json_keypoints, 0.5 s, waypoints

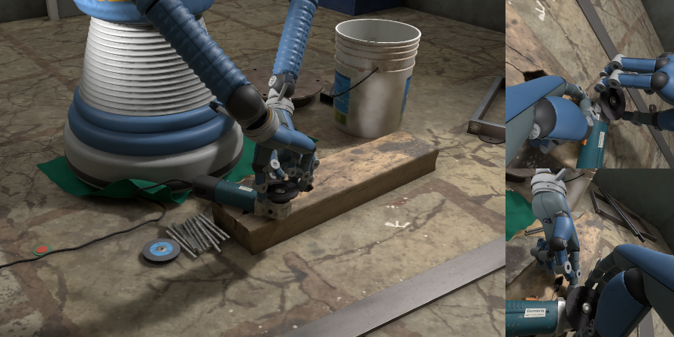R 643 15 187, 0 0 -100, 4 100 0, 92, tips 26 12 198, 42 131 200, 11 130 200, -18 68 91. L 527 23 170, 17 -95 -27, -66 -31 68, 0, tips 55 -124 151, 50 -175 193, 10 -65 103, -18 -60 95. Camera 1627 -858 976, -68 54 -49, 61 79 1
{"right": {"points": [642.8, 15.6, 306.8, 640.8, -40.6, 187.0, 644.9, 71.1, 186.7], "thumb": [26.1, 12.4, 198.3], "index": [41.9, 130.6, 199.9], "middle": [10.7, 129.6, 199.6], "ring": [-18.5, 68.3, 90.9]}, "left": {"points": [507.4, 136.9, 202.3, 520.6, 19.9, 177.2, 533.9, 26.1, 163.5], "thumb": [55.4, -124.0, 151.1], "index": [50.0, -174.9, 193.2], "middle": [9.5, -64.6, 103.1], "ring": [-18.4, -59.9, 95.0]}}

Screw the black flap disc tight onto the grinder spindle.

{"right": {"points": [643.2, 13.9, 307.1, 635.3, -34.5, 187.3, 650.7, 61.5, 186.9], "thumb": [27.7, 40.5, 196.2], "index": [40.7, 117.5, 198.7], "middle": [10.7, 117.6, 197.4], "ring": [-18.4, 67.6, 91.2]}, "left": {"points": [509.4, 132.1, 207.8, 519.6, 14.5, 184.1, 533.1, 20.1, 170.5], "thumb": [55.3, -124.0, 151.1], "index": [50.5, -176.7, 192.5], "middle": [9.4, -64.5, 103.5], "ring": [-18.5, -59.9, 94.9]}}
